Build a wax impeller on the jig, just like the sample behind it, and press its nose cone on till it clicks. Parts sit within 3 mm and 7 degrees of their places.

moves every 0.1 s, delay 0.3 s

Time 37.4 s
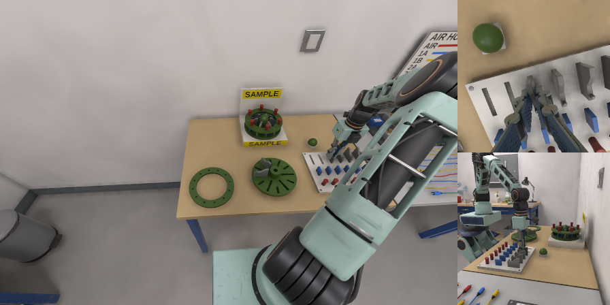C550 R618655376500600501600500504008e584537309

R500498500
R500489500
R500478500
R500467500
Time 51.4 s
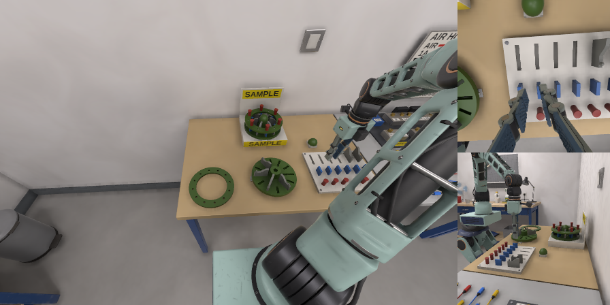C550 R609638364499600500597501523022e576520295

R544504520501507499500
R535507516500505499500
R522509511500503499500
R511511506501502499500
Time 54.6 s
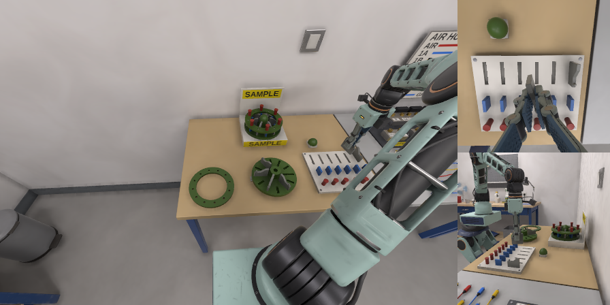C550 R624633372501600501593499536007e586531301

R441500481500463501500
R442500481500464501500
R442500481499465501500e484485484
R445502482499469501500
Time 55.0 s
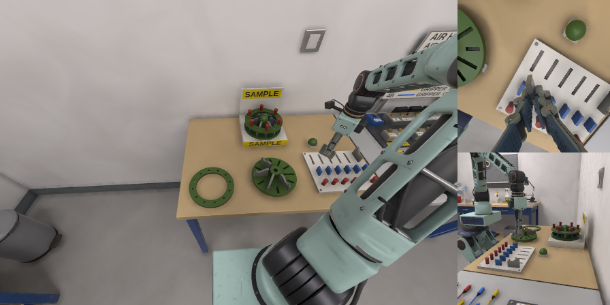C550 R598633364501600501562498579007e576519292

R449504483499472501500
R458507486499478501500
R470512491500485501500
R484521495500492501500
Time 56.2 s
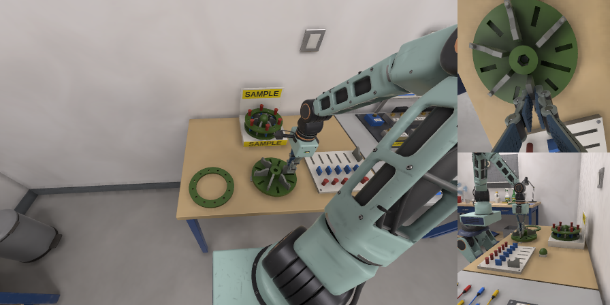C550 R563646353500600501496499600007e568514291

R500511499
R500513500
R500510500
R500506500
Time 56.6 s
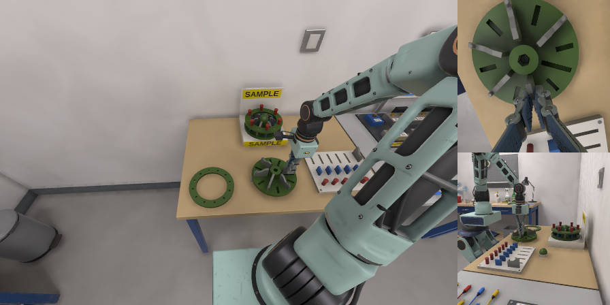C550 R563648353500600501496499600007e568514291

hold
hold
R500502500500500500514
R500502500500500500513
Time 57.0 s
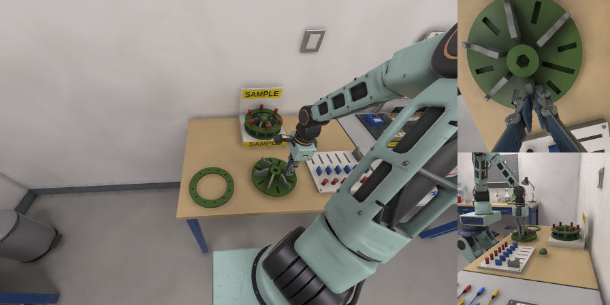C550 R563651353500600501496499600007e570516294

hold
hold
R500493500
R500482500
R501475500500501500500
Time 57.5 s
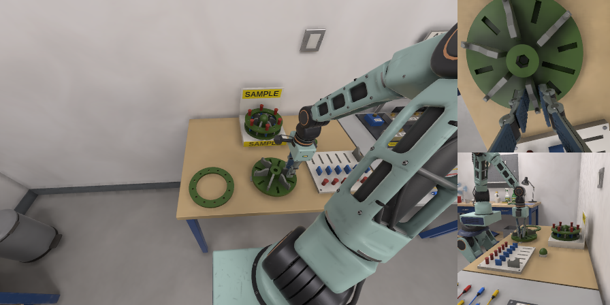C550 R563651353500600501496499600020e570516294

R502475501500502500500
R511480503500506500505
R526486507500511500500
R541491512500518500500
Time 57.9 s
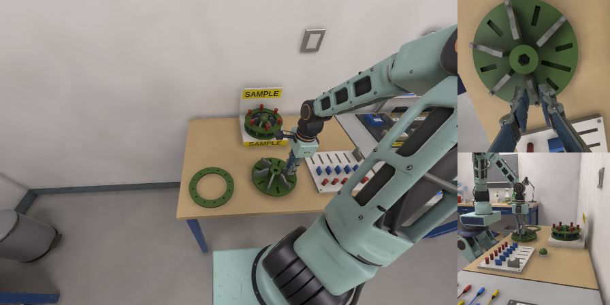C550 R563645353500600501497499600020e567513290

R550496515500524501497e520511505
R554498516500527500500e522514508
R556500517500529500500
R554500517500530499500
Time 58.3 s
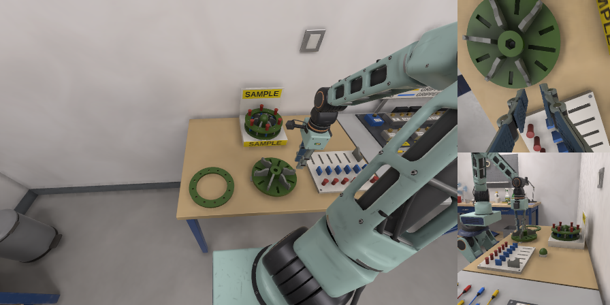C550 R573638356500600501513499599025e568512287

R555500517500531499500
R556500517500532499500
R556500516500532499500
R555500517501531499500
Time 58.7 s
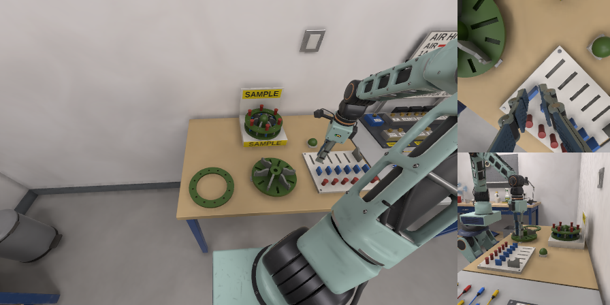C550 R597638363499600501553500585022e577519291

R556500517501530499500
R554501516500528499500
R552502516500526499500
R545505514501521499500
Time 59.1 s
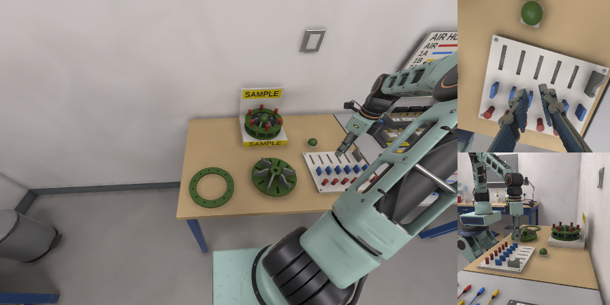C550 R622638369499600501586500550022e585529299

R536507511501515499500
R524509507501510498500
R512511504500505498500
R504508502500502499500
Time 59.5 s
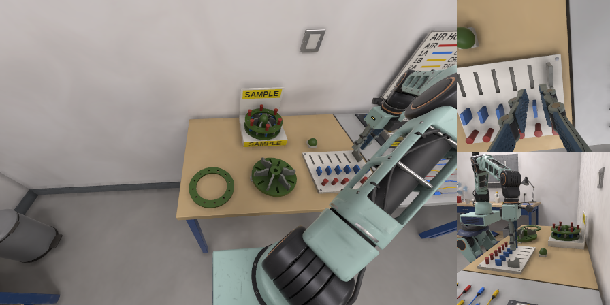C550 R643639375499600500599501514022e592545308

R501504501
hold
hold
R500509500
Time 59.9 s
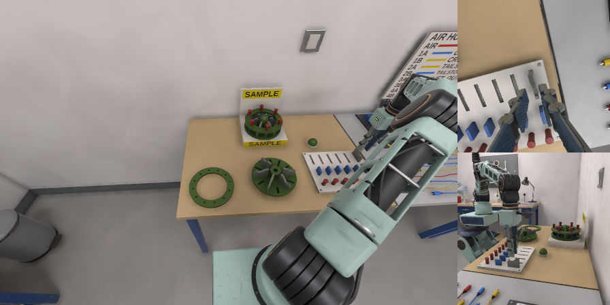C550 R650643377500600500600500504022e595554311

R500518500
R499523500
R500522500
R500517500
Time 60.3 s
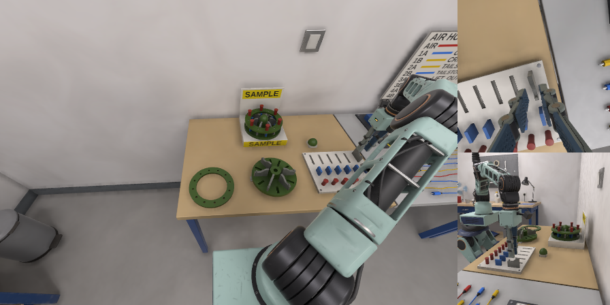C550 R650644378500600501600500504022e595554311

R500511500501500500478
R500505500
R500501500500500500500
hold
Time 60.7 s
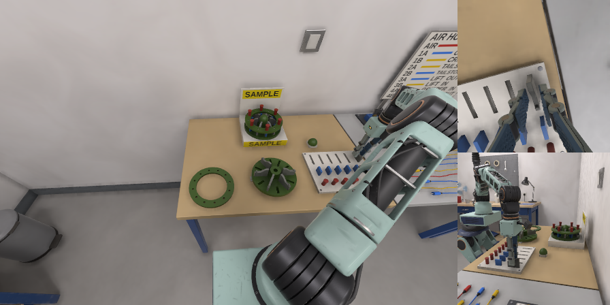C550 R650653377500600500600500504022e596558312

R500500500
hold
R500498500
R500487500e501495496
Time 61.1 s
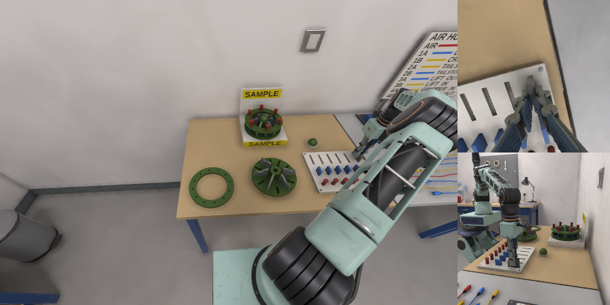C550 R650654377500600501600500504007e596558312

R500475500
R499465500500498500500
R495461500500494500500
R482465497500485500500
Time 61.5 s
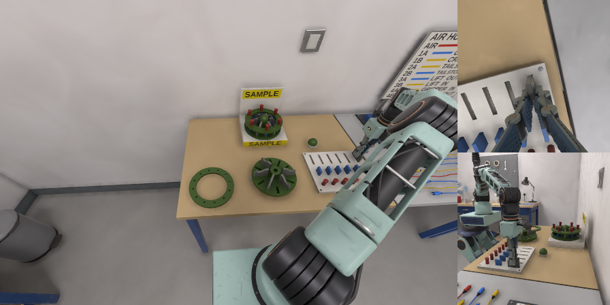C550 R650653377500600501600500504007e596557311

R467475495499475500500
R453485493499466500500
R446493492499460501500
R444498492500457501500
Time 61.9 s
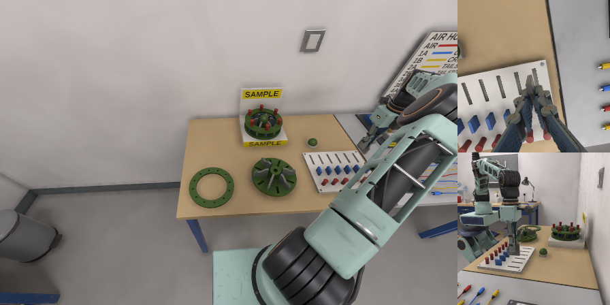C550 R647637377501600501599499515007e593547308

R447499493500458501500
R450500493499459501500e492483485
R451500493499458501500
R452500493499458501500
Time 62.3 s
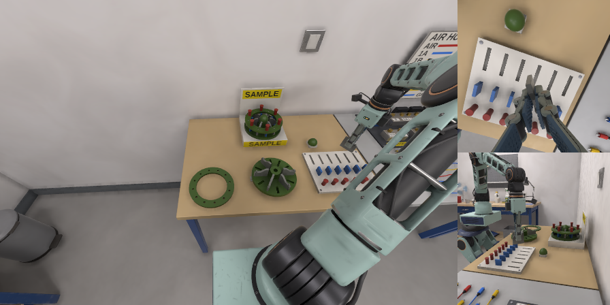C550 R625633374501600501575498567007e586531301

R451500493500458501500
R452500493500459500500
R450500492499458501500
R449500493499458501500
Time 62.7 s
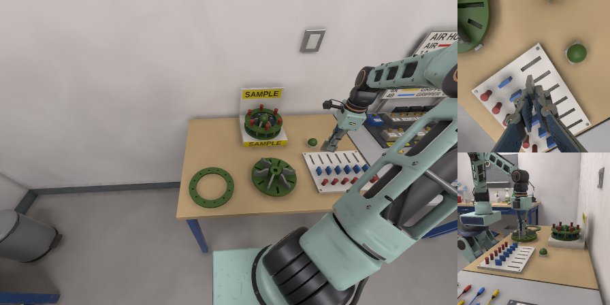C550 R603633372500600501521499598007e582524295

R447500493500458501500
R447501493500460500500e495496497
R447503493500462501500
R457508494499470501500
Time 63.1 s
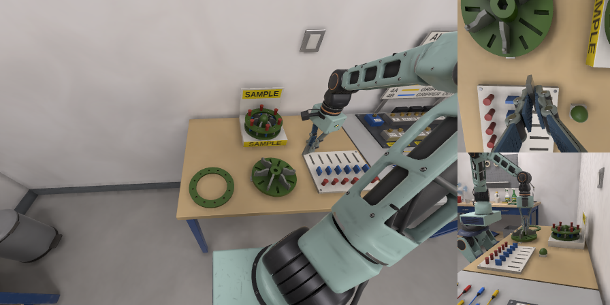C550 R581633369500600501459499591007e577519292

R468512495499479501500
R482521497500488501500
R494526499500495501500
R500523500
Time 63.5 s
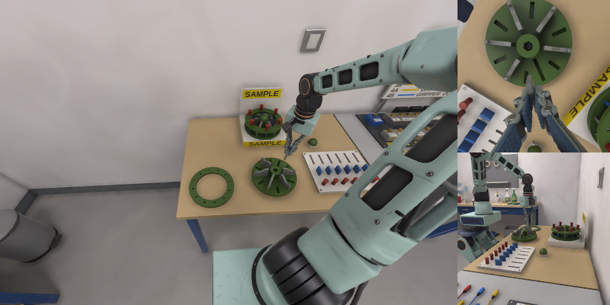C550 R560634366500600501418500557007e575518292

R500517501
R500508500
hold
hold
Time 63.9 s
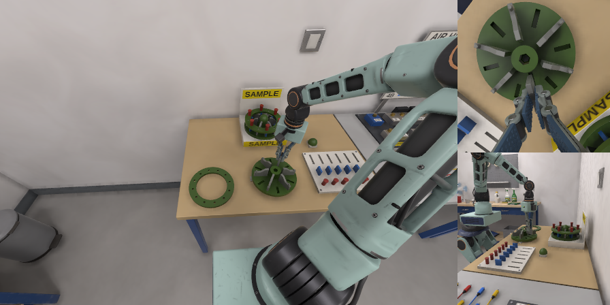C550 R555644365499600500411499546007e577522297

hold
R500506500
R500511499
R500513499
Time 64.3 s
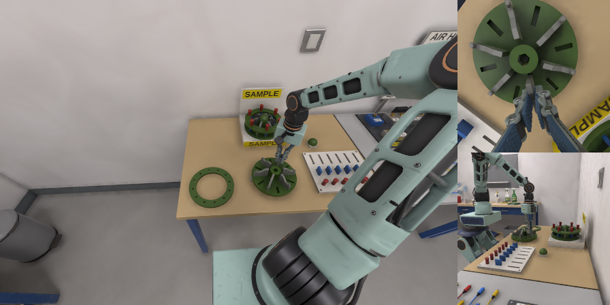C550 R555646366499600501412499547007e577523298

R500510500501501500500
hold
R500501500500500500500
hold
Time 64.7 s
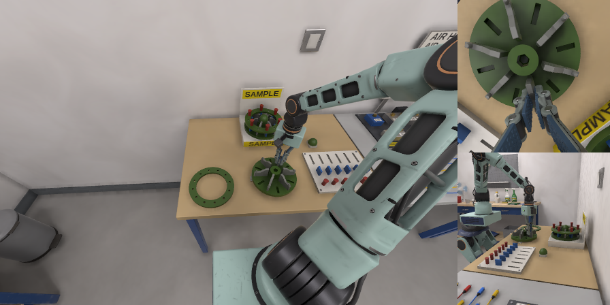C550 R555650365499600501412499547007e578524300

hold
R500501500500500500514
R500501500500500500513
hold
hold
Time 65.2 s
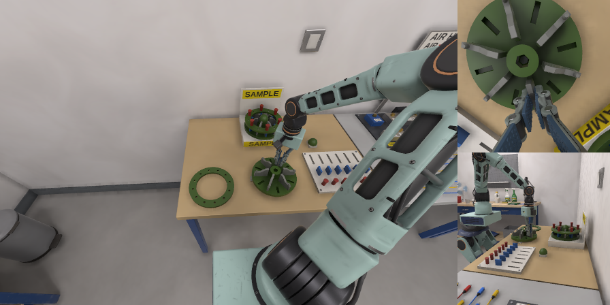C550 R555651366499600501412499547007e578525301

R500500500
hold
R500493500
R500481500
R501474500500502500505
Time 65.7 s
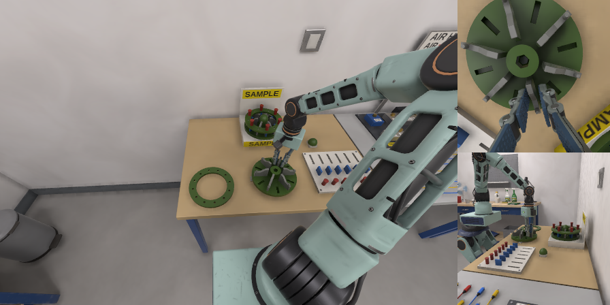C550 R555651365499600501412499547020e578525301

R503476499500505500500
R510482498500515500500
R519487497500529500497
R526493496500538500500
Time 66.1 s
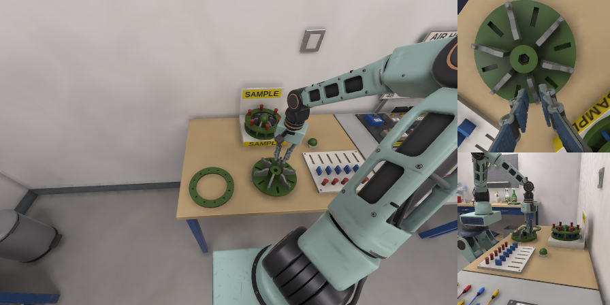C550 R555643365499600501413499549024e576522297

R527497496500541500500
R525498495499542500500
R524499495499541500500
R523500496500541500500e497497497
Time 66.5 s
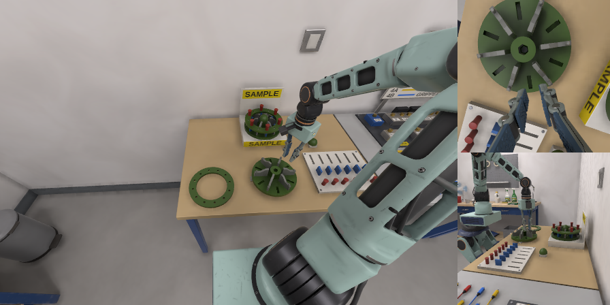C550 R564638364500600502443498582022e573517292

R523500496500542500500e498497498
R523499496500541499500e496497499
R522500496500540499500
R522501496500541500500
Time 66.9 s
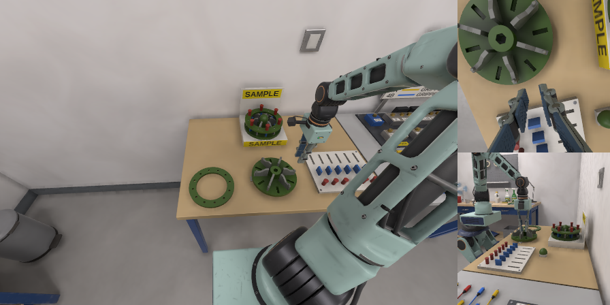C550 R574638362499600501502499600022e571515291

R523501496500541500500
R524502495500541500500
R524504495500541500500
R524508496500540500500
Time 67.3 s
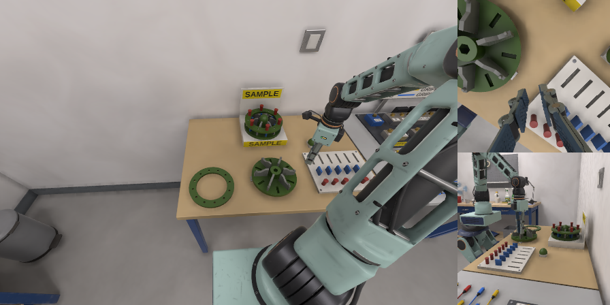C550 R584638360500600501559499580022e570514291

R524512496500540500500
R518515497500533499500
R510515498500521499500
R502511500500509500500
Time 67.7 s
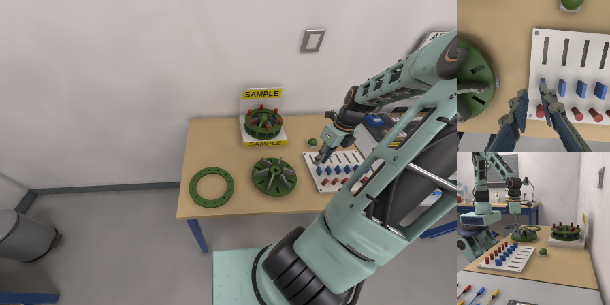C550 R595641358500600501595500532022e570515293

R500505499500503500500
hold
hold
hold
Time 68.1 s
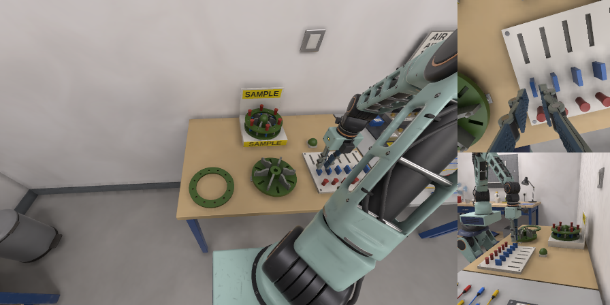C550 R598647357500600501600500505022e571518296

R500510500
R500519500
R500520500
R500513500500500500478
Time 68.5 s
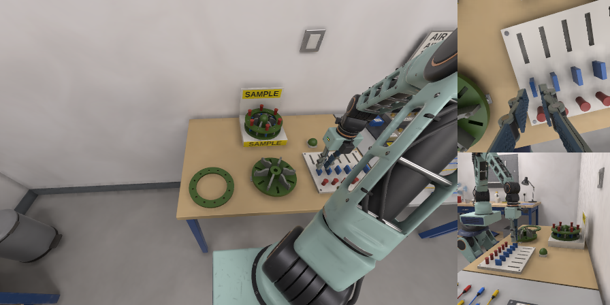C550 R598647357500600501600500504022e571518296

R500507499
R500502500
hold
hold
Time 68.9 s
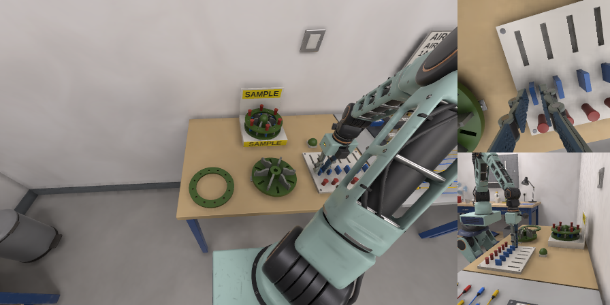C550 R598654357500600501600500505020e573521299

hold
R500498500
R500489500
R499477500
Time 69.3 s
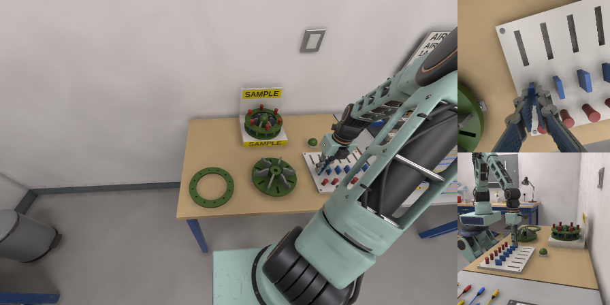C550 R598654357500600501600500505007e574521300

R497466500500497500500
R493460500499493500500
R477465501499487500500
R461474502500482500500e481485486
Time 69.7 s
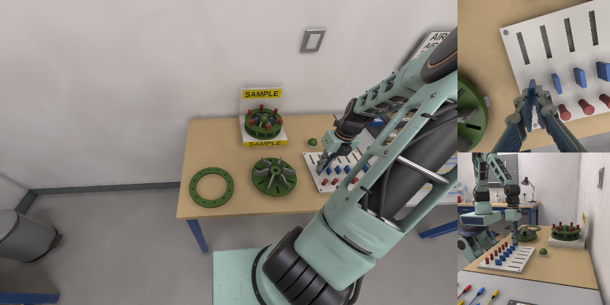C550 R598647357500600501600500505007e572519297

R449486503500478500500e482489490
R444493503499474500500
R441498503499473501500
R441500503500473501500
